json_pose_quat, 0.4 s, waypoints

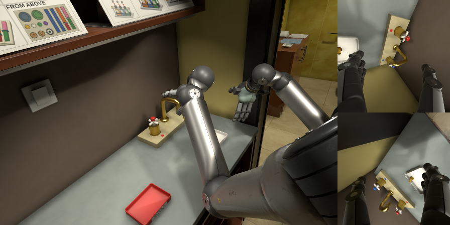R 640 -185 158, 58 -6 -81, -75 36 -56, 126, tips 0 -75 145, 23 74 147, 0 74 147, -23 74 147. L 682 84 231, 68 -3 -73, 64 51 57, 126, tips 0 76 145, 23 -74 147, 0 -74 147, -23 -74 147. Base. Camera 23 477 664, 76 -39 -51, -50 -86 -9
{"right": {"position": [0.640, -0.185, 0.158], "rotation": [0.237, -0.532, 0.789, -0.196], "gripper": 0.126, "thumb": [0.000, -0.075, 0.145], "index": [0.023, 0.074, 0.147], "middle": [0.000, 0.074, 0.147], "ring": [-0.023, 0.074, 0.147]}, "left": {"position": [0.682, 0.084, 0.231], "rotation": [0.326, 0.465, 0.806, 0.167], "gripper": 0.126, "thumb": [0.000, 0.076, 0.145], "index": [0.023, -0.074, 0.147], "middle": [0.000, -0.074, 0.147], "ring": [-0.023, -0.074, 0.147]}, "base": [0.000, 0.000, 0.000]}

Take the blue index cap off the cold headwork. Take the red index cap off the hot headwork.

{"right": {"position": [0.640, -0.185, 0.159]}, "left": {"position": [0.668, 0.100, 0.185], "rotation": [0.291, 0.416, 0.855, 0.107]}}
